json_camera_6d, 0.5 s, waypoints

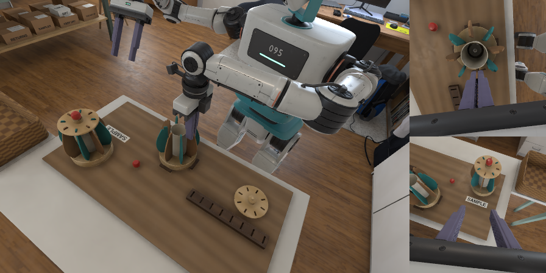R -279 -279 705, -28 93 23, -94 -32 14, 56. L -45 -8 664, -11 66 74, 53 -60 61, 3. Base. Camera 656, 11 -66 -75
{"right": {"position": [-0.279, -0.279, 0.705], "rotation": [-0.199, 0.175, -0.964, -0.939, -0.316, 0.137], "gripper": 0.056}, "left": {"position": [-0.045, -0.008, 0.664], "rotation": [-0.843, -0.459, 0.280, 0.526, -0.595, 0.608], "gripper": 0.003}, "base": [0.000, 0.000, 0.000]}

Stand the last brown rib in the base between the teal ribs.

{"right": {"position": [-0.278, -0.279, 0.704], "rotation": [-0.199, 0.175, -0.964, -0.939, -0.316, 0.137], "gripper": 0.056}, "left": {"position": [-0.047, -0.001, 0.673], "rotation": [-0.843, -0.459, 0.281, 0.526, -0.594, 0.608], "gripper": 0.000}, "base": [0.000, 0.000, 0.000]}
